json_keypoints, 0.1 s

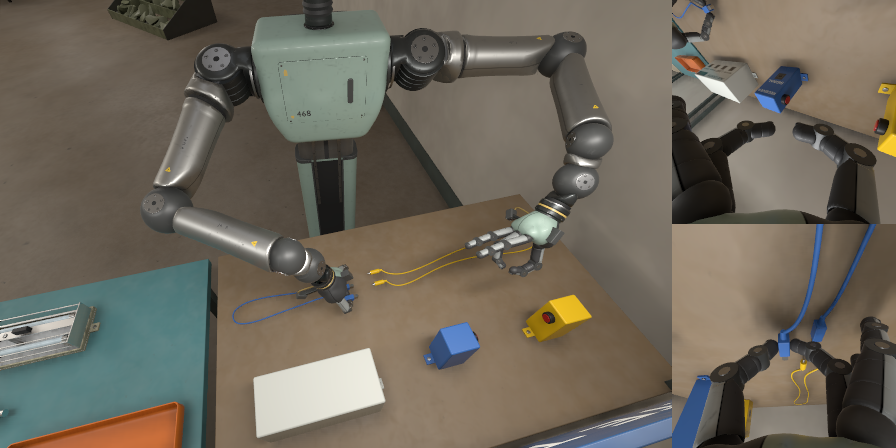R 460 15 856, -7 38 -92, -99 -17 1, 11, tips 0 -15 144, 23 88 140, 0 14 146, -23 87 140. L 516 372 1027, 44 -54 -72, 22 84 -50, 18, tips 0 19 129, 23 -103 129, 0 -17 131, -23 -103 129. Base. Camera 833 -24 1643, -63 3 -78, 9 99 -4
{"right": {"points": [468.7, -30.4, 967.1, 475.4, 17.3, 856.2, 444.7, 12.0, 856.4], "thumb": [0.0, -15.0, 143.9], "index": [23.0, 88.3, 140.1], "middle": [0.0, 13.8, 145.6], "ring": [-23.0, 87.2, 139.9]}, "left": {"points": [463.0, 437.6, 1112.6, 519.7, 388.2, 1017.2, 511.4, 356.7, 1036.0], "thumb": [0.0, 18.5, 128.9], "index": [23.0, -102.5, 128.9], "middle": [0.0, -16.7, 130.5], "ring": [-23.0, -102.5, 128.9]}, "base": [0.0, 0.0, 0.000]}

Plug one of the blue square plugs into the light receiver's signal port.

{"right": {"points": [467.8, -30.9, 955.7, 473.5, 16.6, 844.7, 444.7, 11.6, 844.9], "thumb": [0.0, -14.3, 143.6], "index": [23.0, 93.3, 136.6], "middle": [0.0, 12.5, 145.0], "ring": [-23.0, 93.3, 136.9]}, "left": {"points": [462.8, 437.7, 1112.4, 519.6, 388.3, 1017.1, 511.3, 356.8, 1035.8], "thumb": [0.0, 18.9, 128.5], "index": [23.0, -102.5, 128.6], "middle": [0.0, -16.8, 130.2], "ring": [-23.0, -102.5, 128.6]}, "base": [-0.1, 0.1, 0.000]}
